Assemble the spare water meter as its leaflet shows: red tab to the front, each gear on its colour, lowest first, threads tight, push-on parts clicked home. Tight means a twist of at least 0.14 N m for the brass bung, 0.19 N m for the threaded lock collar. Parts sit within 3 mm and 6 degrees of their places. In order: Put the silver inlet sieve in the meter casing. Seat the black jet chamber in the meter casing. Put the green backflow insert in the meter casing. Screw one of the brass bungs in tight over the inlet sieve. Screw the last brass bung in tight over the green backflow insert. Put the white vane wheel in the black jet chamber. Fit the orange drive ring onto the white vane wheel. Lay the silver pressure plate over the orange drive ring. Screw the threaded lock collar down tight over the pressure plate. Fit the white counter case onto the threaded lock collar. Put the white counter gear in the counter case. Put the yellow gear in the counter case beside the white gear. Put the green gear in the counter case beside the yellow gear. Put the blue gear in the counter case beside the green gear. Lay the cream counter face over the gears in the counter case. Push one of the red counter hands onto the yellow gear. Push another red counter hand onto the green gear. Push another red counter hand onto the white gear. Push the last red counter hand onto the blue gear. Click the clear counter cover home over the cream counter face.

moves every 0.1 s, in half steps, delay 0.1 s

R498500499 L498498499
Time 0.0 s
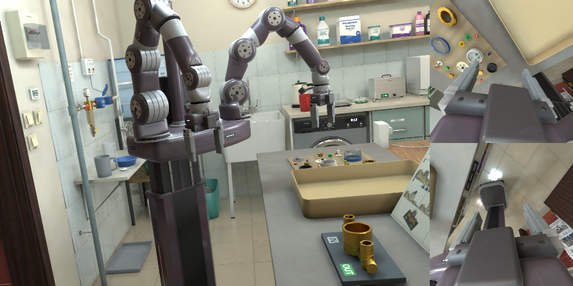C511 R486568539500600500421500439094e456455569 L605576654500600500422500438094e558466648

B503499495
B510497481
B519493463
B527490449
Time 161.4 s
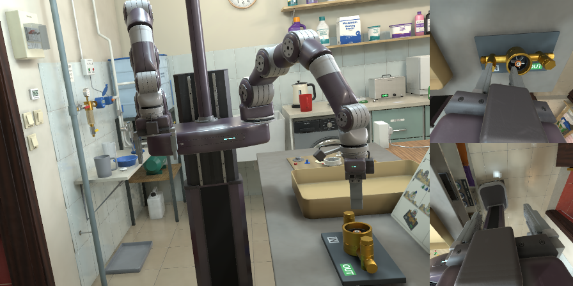C511 R450568544500600500400500497094e443456586 L584602505500600499475499403040e564492548

L541492620502466501500
L540490622502464501500
L540490622503462499500
L540490622503460499500
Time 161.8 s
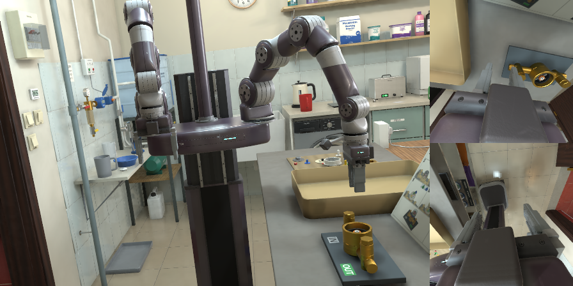C511 R450568544500600500400500497094e443456586 L593600530500600499501499400040e572483561

L540490622502458501500
L540492622502456501500
L540492622503454499500
L539490620503454499500
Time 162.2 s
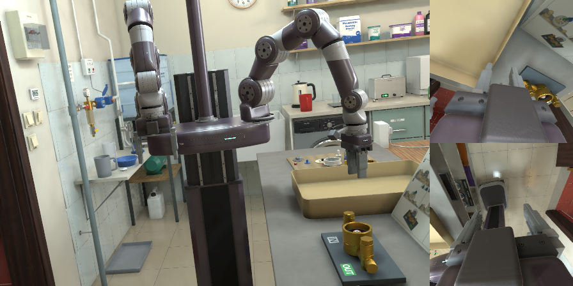C511 R450568544500600500400500497094e443456586 L603599556499600499533499406040e579478576

L537490611503454499500
L527492591503464499500
L520494566503476499500
L510498537503488499500
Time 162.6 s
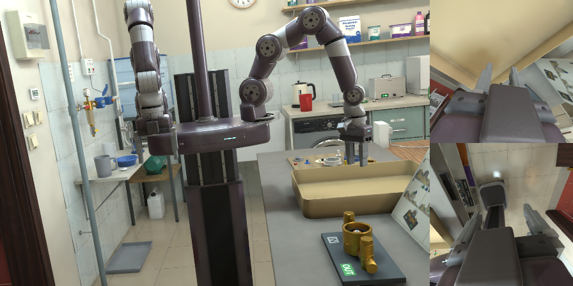C511 R450568544500600500400500497094e443456586 L610597575500600499557499418040e584476588

hold
hold
L497498501
hold
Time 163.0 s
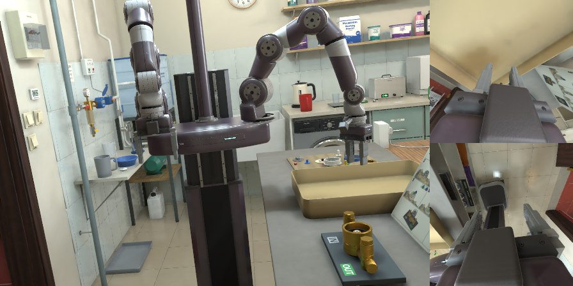C511 R450568544500600500400500497094e443456586 L611597576500600500558500419040e584476589

hold
hold
L497498501500498500500
hold
L497498501500500500500
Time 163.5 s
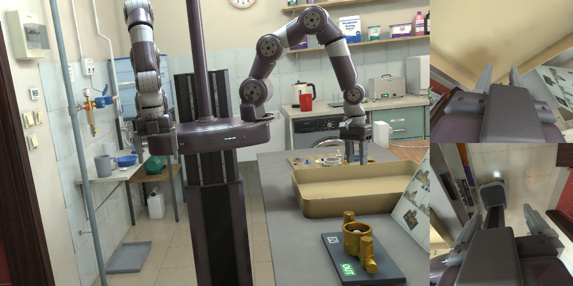C511 R450568544500600500400500497094e443456586 L610597576500600500559500419040e584476588

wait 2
B499499504
B497497515
B494495531
B491492546
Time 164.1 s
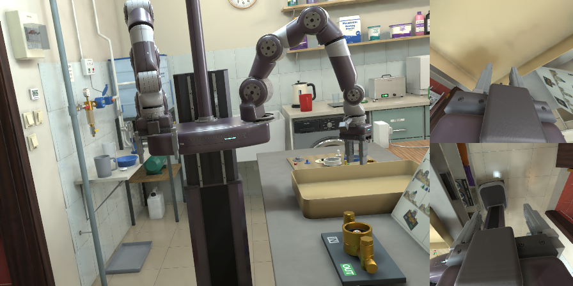C511 R452568543500600500400500494094e444456586 L611597581500600500561500421040e584476594

B488489557
B487488565
B486488569
B486488568
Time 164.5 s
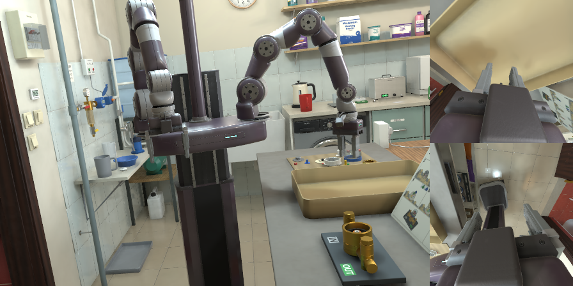C511 R461568544500600500403500476094e446456583 L611597609500600500574500433040e583475618

B488488563
B490490554
B492492542
B494495526
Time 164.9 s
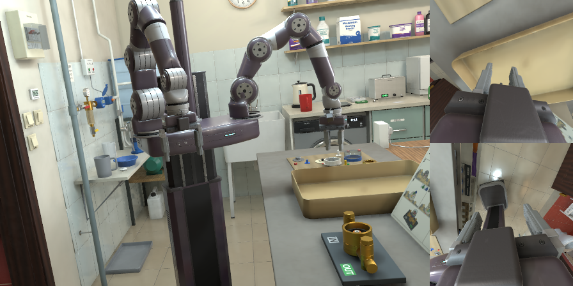C511 R471568545500600500409500459094e449456581 L607597636500600500585500447040e577476638

B497498511
hold
hold
hold
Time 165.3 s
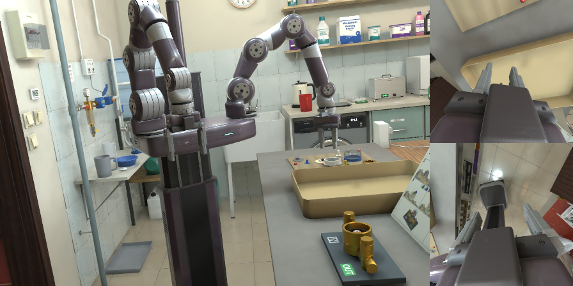C511 R472568546500600500410500456094e449456581 L606597641500600500587500450040e577476641

hold
hold
L492502528500488500500
L488508557500474500500
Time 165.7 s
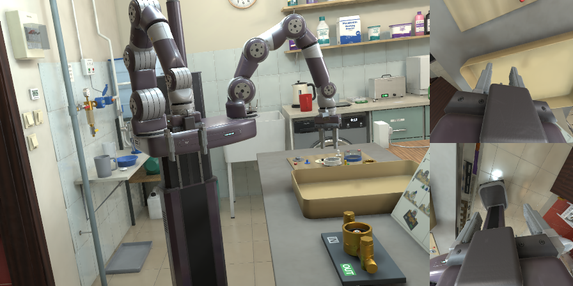C511 R472568546500600500410500456094e449456581 L606597641500600500587500451040e577476642

L485516589500462500500
L481520614500452500500
L478522628500446500500
L477522632503446499500
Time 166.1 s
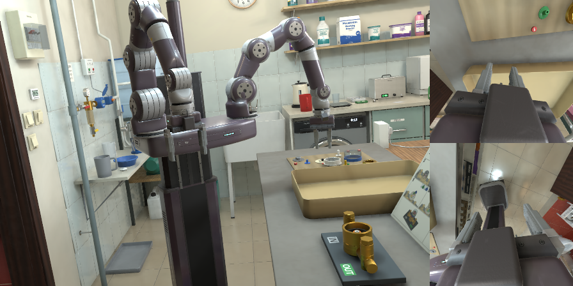C511 R473568546500600500410500456094e449456581 L603601662500600499598500480040e577479658

L475522631503446499500
L477522630502448501500
L477522632502452501500
L478522633504454500500
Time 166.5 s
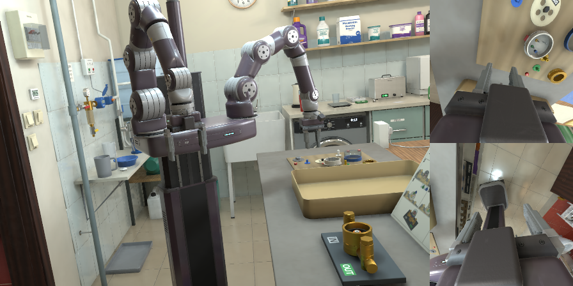C511 R472568546500600500410500456094e449456581 L599606690500600498598500519040e573486677

L479522631504456500500
L479522631503460499500
L478526628502464501500
L478530620502466501500
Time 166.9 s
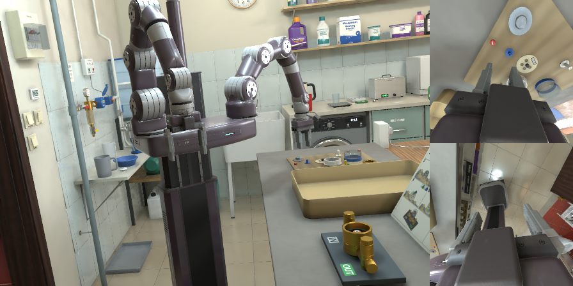C511 R472568546500600500410500456094e449456581 L595612719500600498588500548040e568497693

L485536589504476500500
L491538552504488500500
L495524522
L497508505503498499500
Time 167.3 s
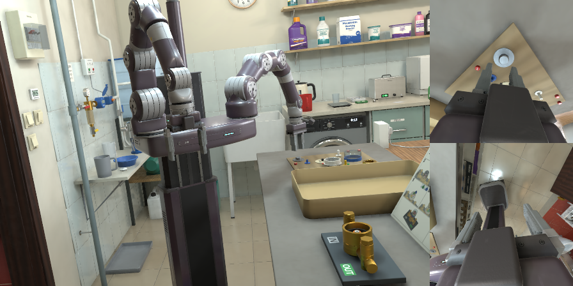C511 R472568546500600500410500456094e449456581 L592620735500600499580501560040e566507701

hold
hold
hold
hold
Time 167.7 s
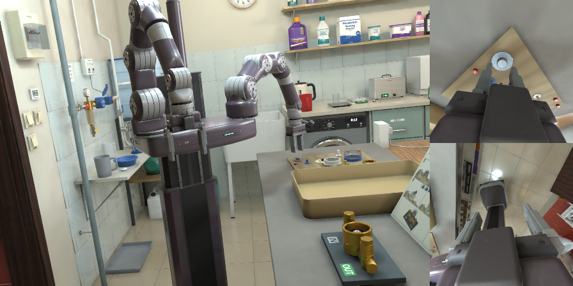C511 R472568546500600500410500456094e449456581 L592620735500600500579500561040e566508701

L501498498
L502498496
hold
hold
hold
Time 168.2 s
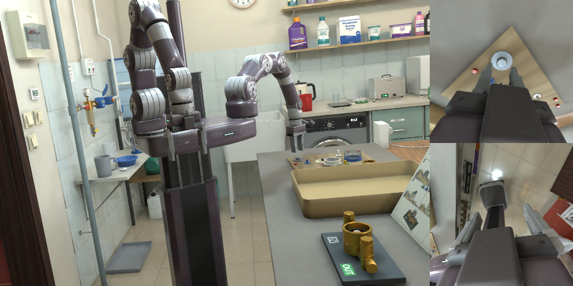C511 R472568546500600500410500456094e449456581 L593621735500600500579500561040e566508701

L498512499
L500526500
L500532500
L501532498
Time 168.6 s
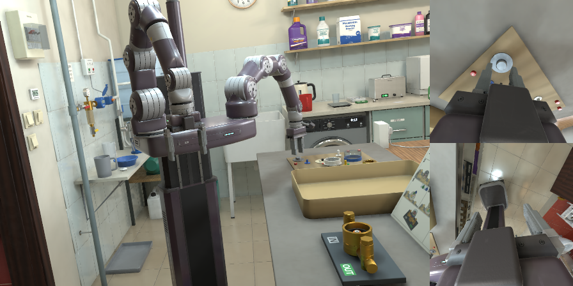C511 R472568546500600500410500456094e449456581 L593625736500600500579500561040e567512702

L499526497
L498516499
L498506499
hold
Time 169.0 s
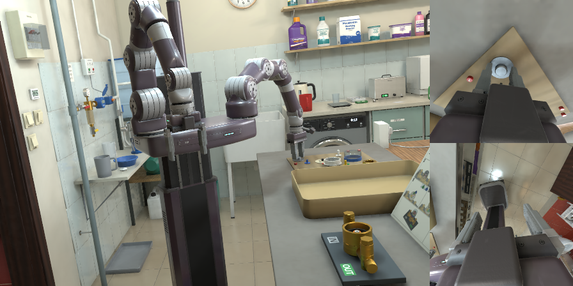C511 R472568546500600500410500456094e449456581 L593630736500600500579500561040e568516702

L499500497
L499500497500500500476
hold
hold
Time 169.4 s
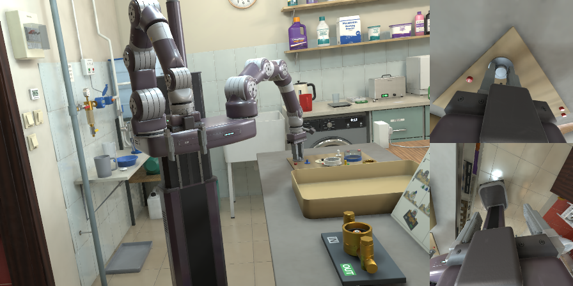C511 R472568546500600500410500456094e449456581 L593630736500600500579500561026e568516702

hold
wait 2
L499472497
L499444493
L503422472500504500500
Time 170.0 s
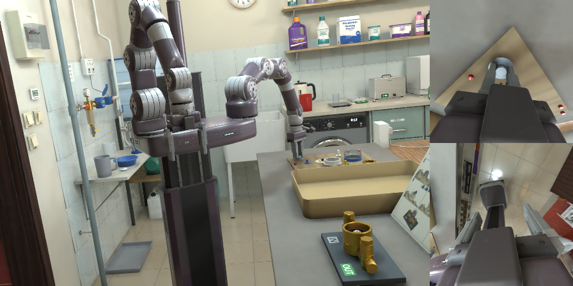C511 R473568546500600500410500456094e449456581 L593625735500600500579500561026e567511701

L507414443500510500500
L513432410500516500500
L515458384499520502500
L519472372499524502500
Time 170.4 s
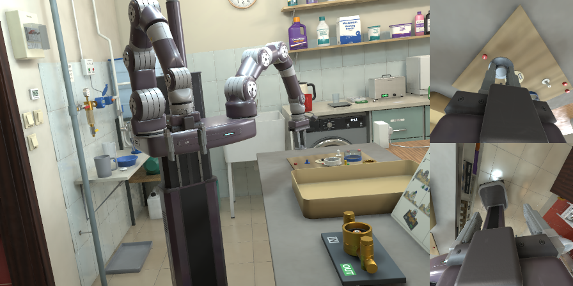C511 R472568546500600500410500456094e449456581 L595611718500600501586499552026e569494690

L520476371497528501500
L519476372497530501500
L518474374498532499500
L516474373498534499500
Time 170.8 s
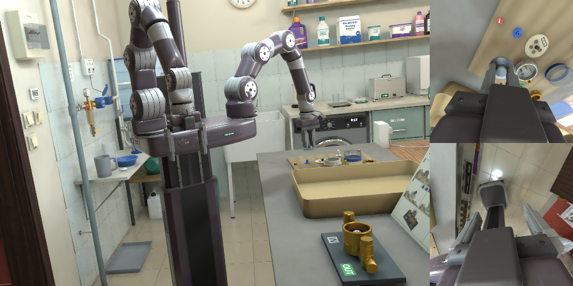C511 R473568546500600500410500456094e449456581 L599606691500600501595499532026e574485674

L516476373497536501500
L519476372497538501500
L519474372497540501500
L517474376498540499500
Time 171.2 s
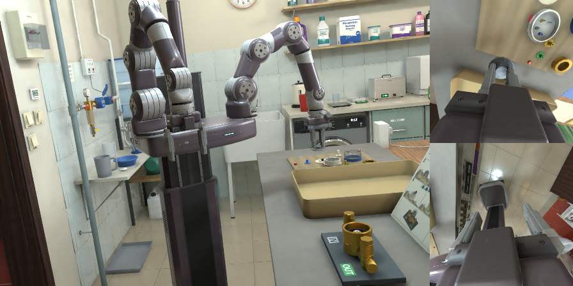C511 R473568546500600500410500456094e449456581 L603601663500600501600500504026e576479655

L515476384498538499500
L511480404497532501500
L509486430497524501500
L505492464
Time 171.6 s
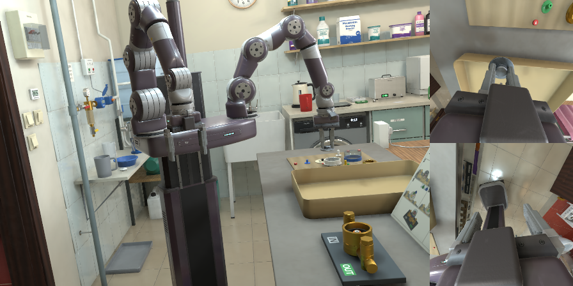C511 R473568546500600500410500456094e449456581 L606597643500600501598500481026e576476642

L499496488498504499500
hold
hold
hold
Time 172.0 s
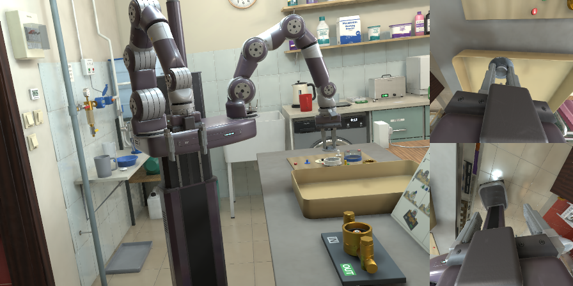C511 R473568546500600500410500456094e449456581 L606597641500600500598500479026e576476641

hold
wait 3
B500501497
L497496501 B501503487
B502507473
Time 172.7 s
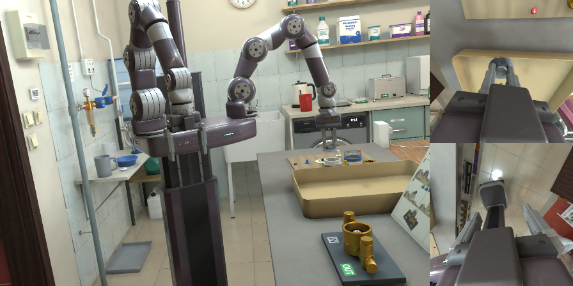C511 R471568546500600500409500458094e449456582 L607597639500600500597500477026e577476640

B502511459
B503514447
B504516437
B505517431
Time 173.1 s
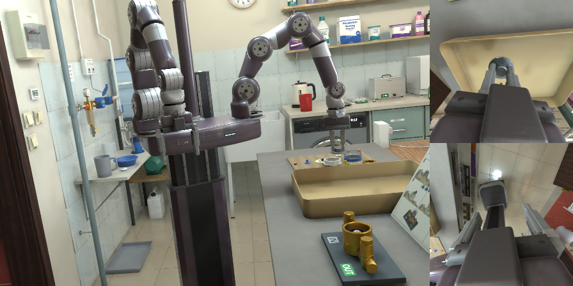C511 R464568549500600500404500472094e447456587 L612597620500600500593500463026e582476625

B505518428
B505518427
L497498501 B505518430
B504516437
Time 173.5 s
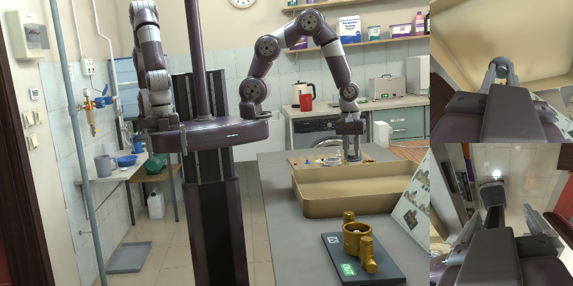C511 R454568553500600500400500493094e446456595 L614597592500600500583500444026e586476603

B503513446
B503511458
B502508471
B501504485
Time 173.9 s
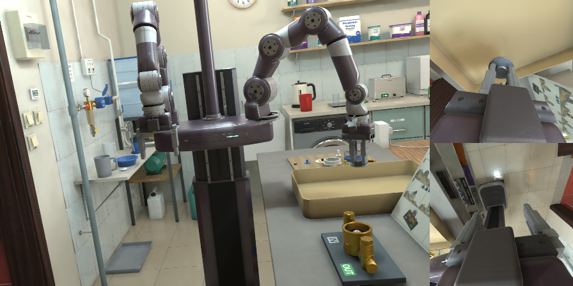C511 R449568558500600500400500507094e446456600 L612597575500600500574500433026e586476589

hold
hold
L489498478500508500500 B500500500
L478502450500518500500
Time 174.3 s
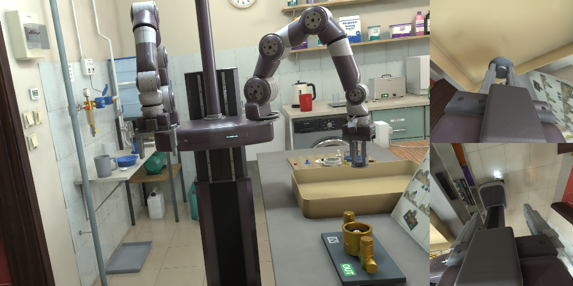C511 R448568558500600500400500508094e446456601 L611597572500600500572500431026e585476587

L468506418500528500500
L459506393497534501500
L453506383497536501500
L449506381497536501500
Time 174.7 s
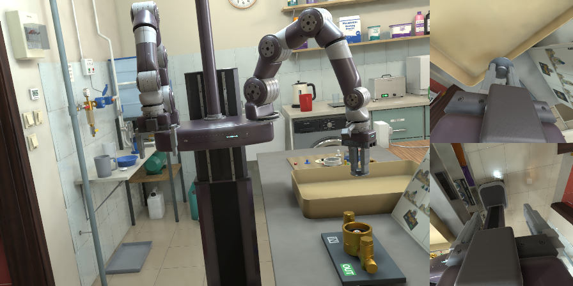C511 R449568558500600500400500508094e446456601 L603599551501600501554501416026e580479574

L450506379497534501500
L451506378497530501500
L450506379497528501500
L450506379497526501500
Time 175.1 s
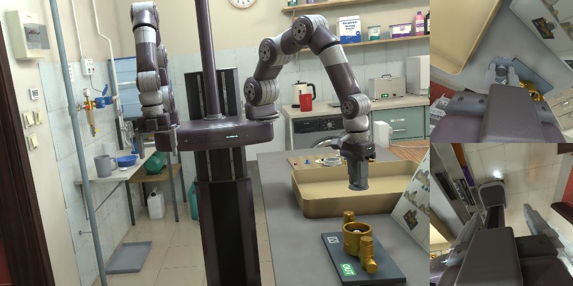C511 R448568558500600500400500508094e446456601 L592601525501600501533501406026e572486560

L452506380497524501500
L452506380497522501500
L454508381497520501500
L454512388496518500500
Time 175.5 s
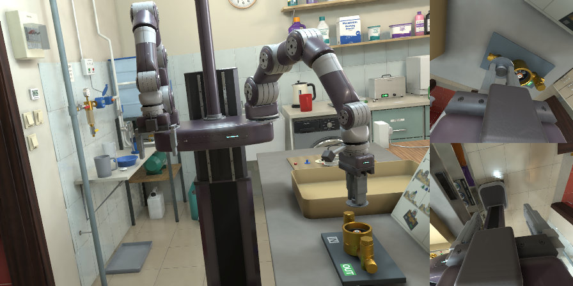C511 R448568558500600500400500508094e446456601 L582603499500600502517502402026e564498547

L465522416496514500500
L478528450497508501500
L490518477497504501500
L497504494
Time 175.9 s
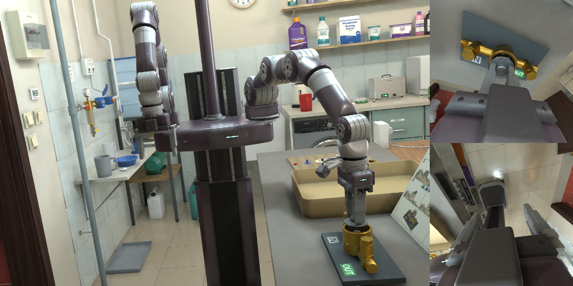C511 R448568558500600500400500508094e446456601 L576609486500600501510501401026e561510541

hold
hold
hold
hold
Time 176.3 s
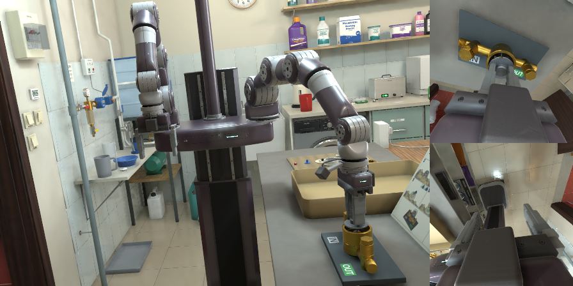C511 R448568558500600500400500508094e446456601 L576609486500600500510500401026e561510541

L501502503
L504506505
L504508505
L501506503
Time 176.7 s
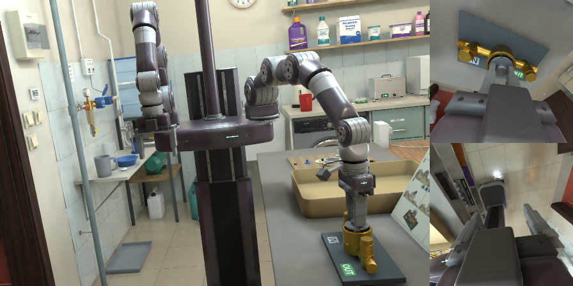C511 R448568558500600500400500508094e446456601 L577610486500600500510500401026e561511541

L499504502
L499502502
hold
hold
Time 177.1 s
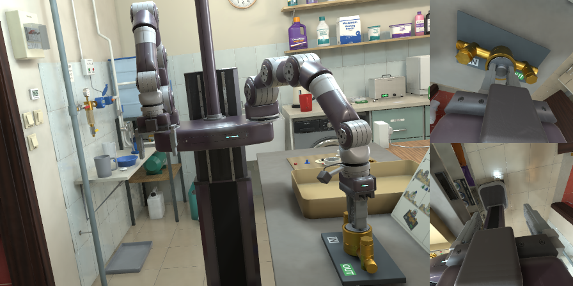C511 R448568558500600500400500508094e446456601 L577611486500600500510500401026e562512541

hold
L498506504
L499514502
L499512502
L499508502500500500510
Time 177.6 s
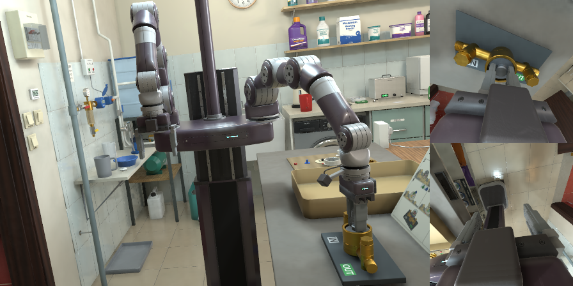C511 R448568558500600500400500508094e446456601 L577614486500600500510500401026e562514540

L499504502500500500504
hold
L500502500498500499497
L499498502
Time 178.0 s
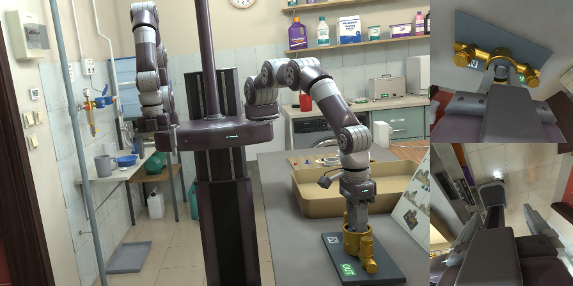C511 R448568558500600500400500508094e446456601 L577615486500600500510500401028e562515540

L498498504500500500500
hold
hold
hold
L499472502500500500503
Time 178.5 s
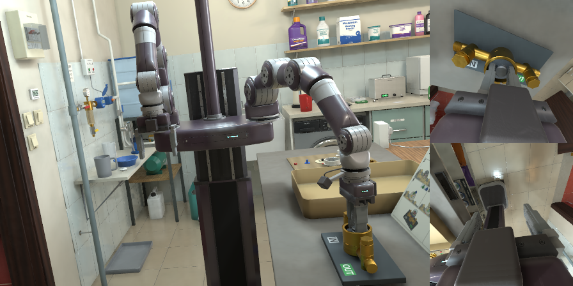C511 R448568558500600500400500508094e446456601 L577615486500600500510500401028e562515540

L500448509
L513444540500494500500
L530456576500488500500
L541476603500482500500
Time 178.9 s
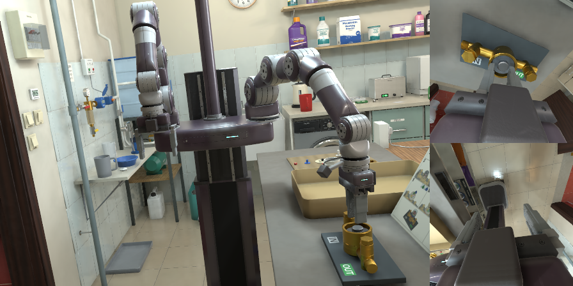C511 R448568558500600500400500508094e446456601 L579606492500600500513500401031e564501545

L547494617500478500500
L548504620502474501500
L548506620503472499500
L548504620503470499500
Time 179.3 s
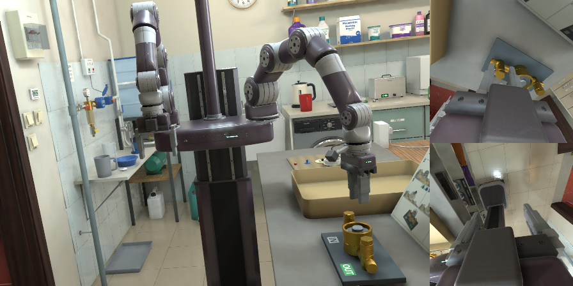C511 R448568558500600500400500508094e446456601 L590605516500600499530499405031e572491556

L547504621503470499537
L549504622503466499500
L549504622503464499500
L547504621503462499500
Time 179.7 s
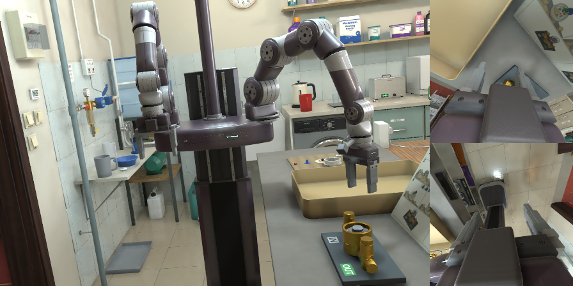C511 R448568558500600500400500508094e446456601 L601606541500600499552499415068e581486569

L548504620503460499500
L548504620501458498500
L547504621501456498500
L547504621502456501500
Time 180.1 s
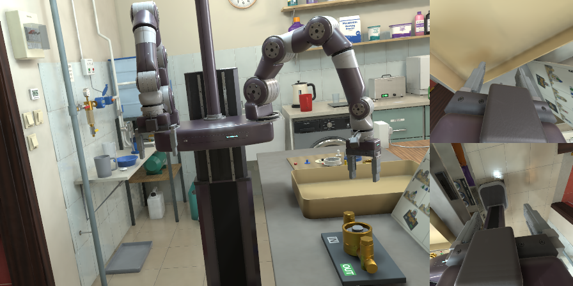C511 R449568558500600500400500508094e446456601 L612607566500600499575499434068e591484584

L547504621502456501500
L547504621503454499500
L548504620504454497500
L548504620503458499500
